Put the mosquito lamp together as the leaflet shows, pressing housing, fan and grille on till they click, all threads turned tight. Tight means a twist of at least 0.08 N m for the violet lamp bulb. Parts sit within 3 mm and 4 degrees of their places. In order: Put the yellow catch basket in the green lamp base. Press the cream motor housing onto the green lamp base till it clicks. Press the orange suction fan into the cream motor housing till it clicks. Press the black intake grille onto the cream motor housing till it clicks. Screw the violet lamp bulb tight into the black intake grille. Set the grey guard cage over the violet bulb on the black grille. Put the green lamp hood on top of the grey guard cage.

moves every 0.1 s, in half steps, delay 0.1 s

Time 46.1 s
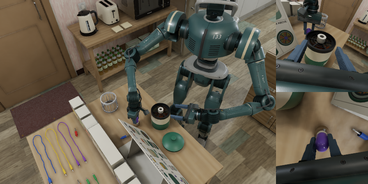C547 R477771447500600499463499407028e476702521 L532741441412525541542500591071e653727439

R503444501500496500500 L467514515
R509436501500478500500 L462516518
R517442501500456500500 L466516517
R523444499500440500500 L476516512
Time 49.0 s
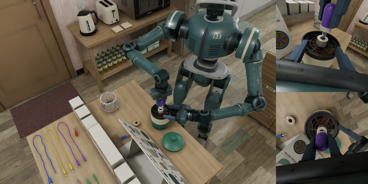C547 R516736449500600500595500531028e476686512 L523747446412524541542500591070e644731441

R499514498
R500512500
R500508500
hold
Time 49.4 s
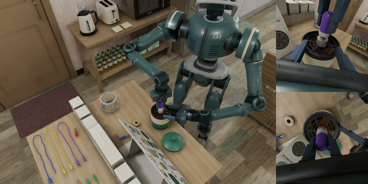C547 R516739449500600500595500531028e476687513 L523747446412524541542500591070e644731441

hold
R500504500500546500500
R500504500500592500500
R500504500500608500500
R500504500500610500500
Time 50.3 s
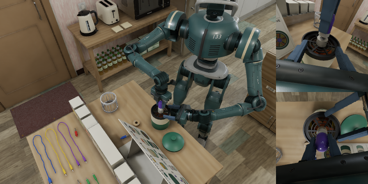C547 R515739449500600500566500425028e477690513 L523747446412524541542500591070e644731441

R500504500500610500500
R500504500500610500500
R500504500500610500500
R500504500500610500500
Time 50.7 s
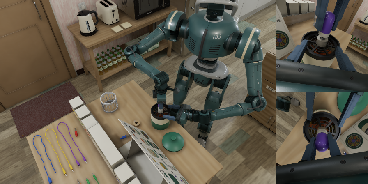C547 R515739449500600499480499402028e478694513 L523747446412524541542500591070e644731441

R500504500500610500500
R500504500500610500500e507522502
R500504500500610500500
R500504500500608500500
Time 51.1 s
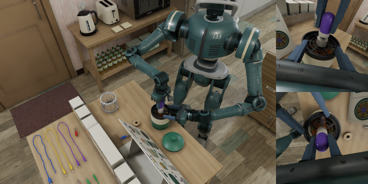C547 R515739449500600499414499448028e479698514 L523747446412524541542500591070e644731441

R500504500500610500500e499496498
R500504500500610500500
R500504500500610500500
R500504500500610500500e500500500
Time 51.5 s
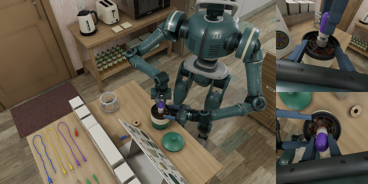C547 R515739449500600499404500528028e479698514 L523747446412524541542500591070e644731441

R500504500500608500500
R500504500500608500500
R500504500500608500500e499498498
R500504500500610500500e496488499
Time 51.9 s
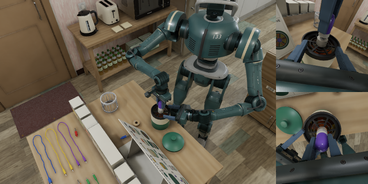C547 R515739449499600499446500584028e479699513 L523747446412524541542500591070e644731441

R500504500500610500500
R500504500500608500500
R500504500500608500500
R500504500500602500500
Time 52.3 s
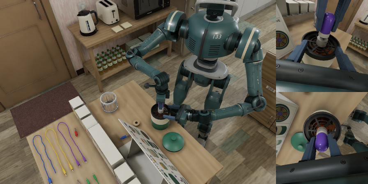C547 R516739449499600499525501597028e479699513 L523747446412524541542500591070e644731441

R500504500500562500500
R500504500500522500500
hold
hold
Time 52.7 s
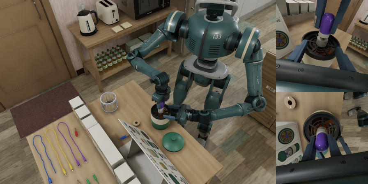C547 R515739449499600500568501573028e481701513 L523747446412524541542500591070e644731441

R500504500500498500514
hold
hold
hold
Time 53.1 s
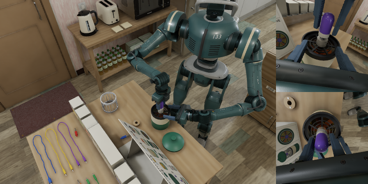C547 R516740449499600500568501573042e481701513 L523747446412524541542500591070e644731441

R497500499500492500500
R497500499499452498500
R500500500501410497500
R500500500500392500500
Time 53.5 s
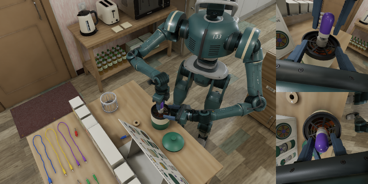C547 R515740449500600500547501588042e480701513 L523747446412524541542500591070e644731441

R500500500500388500500
R500500500500388500500
R497500499500388500500
R497500499500388500500
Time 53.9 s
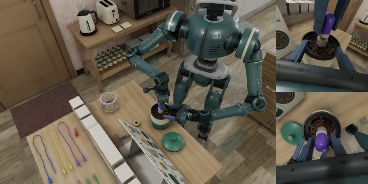C547 R516740449499600500465500594042e479697513 L523747446412524541542500591070e644731441

R497500499500388500500
R500502500500388500500
R500500500500388500500
R498500501502388499500
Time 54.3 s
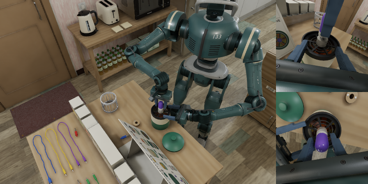C547 R515740449499600499403500526042e477692513 L523747446412524541542500591070e644731441

R499500498502388499500
R499502498500388500500
R500502500499388498500
R498500501499386498500
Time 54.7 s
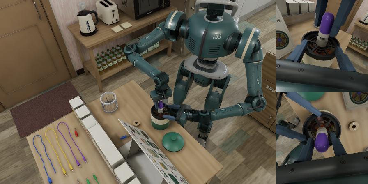C547 R515740449500600499417500444042e476690513 L523747446412524541542500591070e644731441

R499500498500386500500
R499502498500388500500
R499500498502388499500
R499500498500388500500
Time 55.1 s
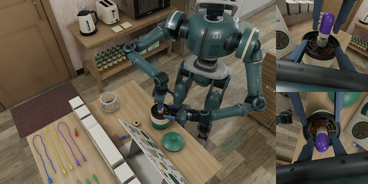C547 R515740449500600500488500401042e476687513 L523747446412524541542500591070e644731441

R500502500500388500500
R500500500500388500500
R499500498500396500485
R499500498500434500500
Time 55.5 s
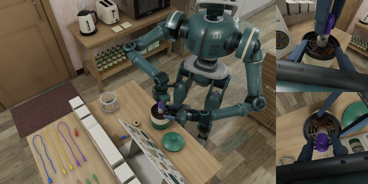C547 R515740449500600499565500424037e476685513 L523747446412524541542500591070e644731441

hold
hold
R500500500502500499497
hold
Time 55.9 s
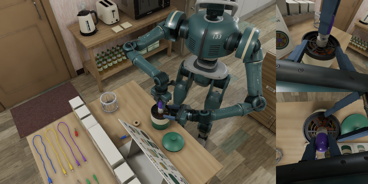C547 R515740449500600500572500431028e476685513 L523747446412524541542500591070e644731441

R500500500500500500496
R500500500500500500508
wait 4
R500502500500548500500
R500502500500596500500
R500502500500612500500
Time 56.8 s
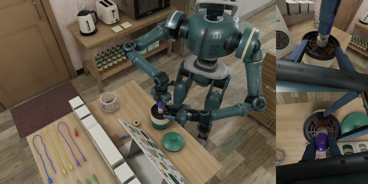C547 R515740449500600500553500415028e476686513 L523747446412524541542500591070e644731441

R500502500500612500500
R500502500500612500500
R500502500500612500500
R500502500500612500500
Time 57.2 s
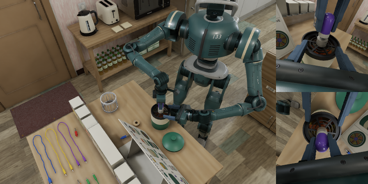C547 R515740449500600500482500402028e476688513 L523747446412524541542500591070e644731441

R500502500500612500500
R500502500500612500500
R500502500500612500500
R500502500500612500500
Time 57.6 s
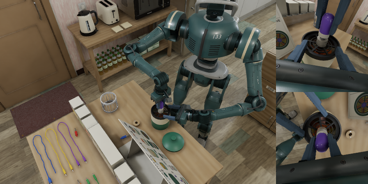C547 R515740449500600499414500449028e477690513 L523747446412524541542500591070e644731441

R500502500500612500500
R500502500500612500500
R500502500500612500500
R500502500500614500500
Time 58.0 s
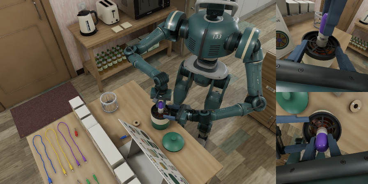C547 R515740449500600499405500531028e477693514 L523747446412524541542500591070e644731441

R500502500500612500500
R500502500500612500500
R500502500500612500500
R500502500500612500500
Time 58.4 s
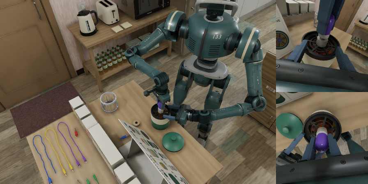C547 R516740449499600499470501596028e479697514 L523747446412524541542500591070e644731441

R500502500502614499500
R500502500502614499500
R500502500500604500500
R500502500500564500500
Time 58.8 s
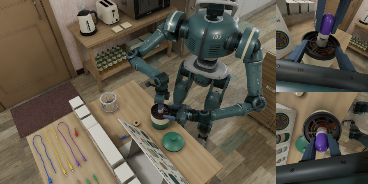C547 R515740449499600499544501590028e480700513 L523747446412524541542500591070e644731441

hold
R500500500500504500500
hold
hold
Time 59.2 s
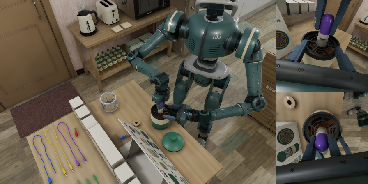C547 R515740449499600499568501574028e481702513 L523747446412524541542500591070e644731441

R500500500500500500514
hold
hold
hold
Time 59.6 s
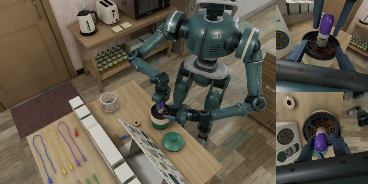C547 R516740449499600499568501574042e481702513 L523747446412524541542500591070e644731441

R497502499500492500500
R497502499500452500500
R500500500502410499500
R500500500502392499500
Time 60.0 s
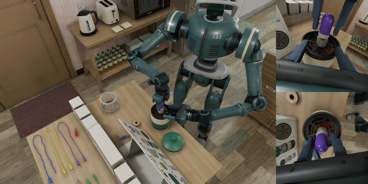C547 R515740449499600500547501588042e480701514 L523747446412524541542500591070e644731441

R497500499500388500500
R500500500500388500500
R500500500500388500500
R500502500499388498500
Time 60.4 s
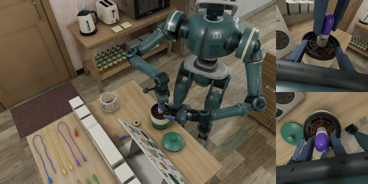C547 R516740449499600500465500594042e479697513 L523747446412524541542500591070e644731441

R499500498499388498500
R497500499500388500500
R497500499500388500500
R498502501500388500500
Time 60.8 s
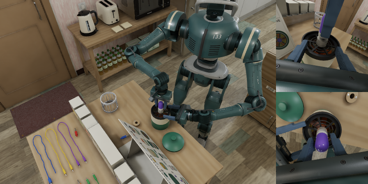C547 R515740449500600499403500526042e477693513 L523747446412524541542500591070e644731441

R500502500500390500500
R499500498500390500500
R499500498500388500500
R499500498502388499500
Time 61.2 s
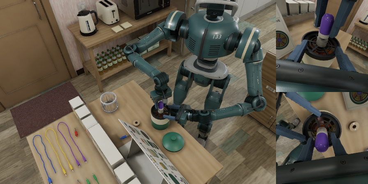C547 R515740449500600499411499454042e477691513 L523747446412524541542500591070e644731441

R499500498502388499500
R500502500500388500500
R500500500500388500500
R499500498500388500500
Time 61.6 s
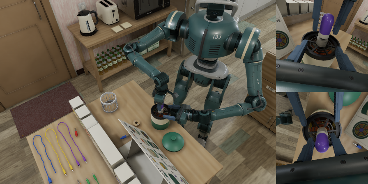C547 R515740449500600500476500403042e476688513 L523747446412524541542500591070e644731441

R499500498500388500500
R500500500502388499500
R500500500502396499485
R499502498500434500500
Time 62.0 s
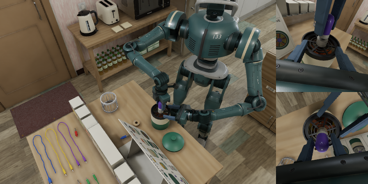C547 R515740449500600500557500418042e476686513 L523747446412524541542500591070e644731441

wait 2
R500500500500500500497
hold
R499500498502500499496
R499500498502500499508
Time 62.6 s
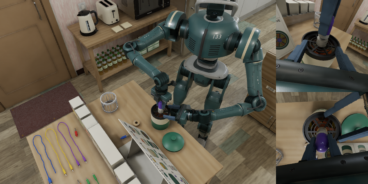C547 R515740449499600500572500430028e476685512 L523747446412524541542500591070e644731441

hold
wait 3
R500500500500548500500
R500502500500596500500
R500502500500610500500
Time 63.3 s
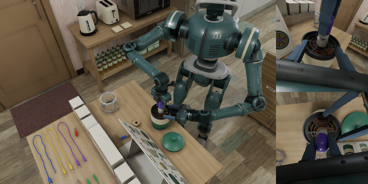C547 R515740449500600500561500421028e476686512 L523747446412524541542500591070e644731441

R500502500500610500500
R498502501500612500500
R498502501500612500500
R498502501500612500500
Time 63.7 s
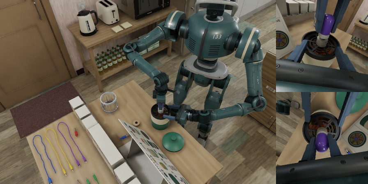C547 R515740449500600500481500402028e476688513 L523747446412524541542500591070e644731441

R500502500500612500500
R500502500500612500500
R500502500500612500500
R500502500500612500500
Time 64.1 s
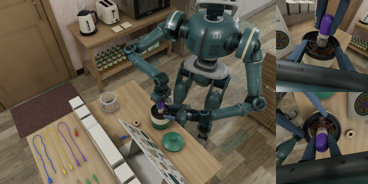C547 R515740449500600499414500449028e477691513 L523747446412524541542500591070e644731441

R500502500500612500500
R500502500501612502500
R500502500501612502500
R500502500500612500500
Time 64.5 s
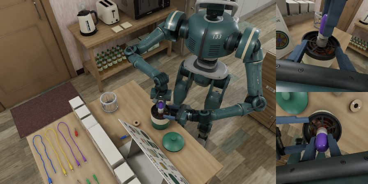C547 R515741449500600499405500532028e477693513 L523747446412524541542500591070e644731441

R500502500500612500500
R500502500500612500500
R500502500500612500500
R500502500500612500500
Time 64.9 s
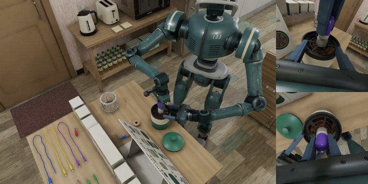C547 R515741449500600499471501596028e479698514 L523747446412524541542500591070e644731441

R500502500500612500500
R500502500500612500500
R500502500500604500500e506510498
R500500500500564500500
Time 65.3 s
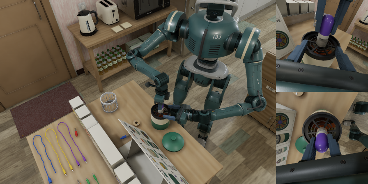C547 R515741449499600499552501585028e480701514 L523747446412524541542500591070e644731441

R500500500500522500500
hold
hold
R500500500500500500514
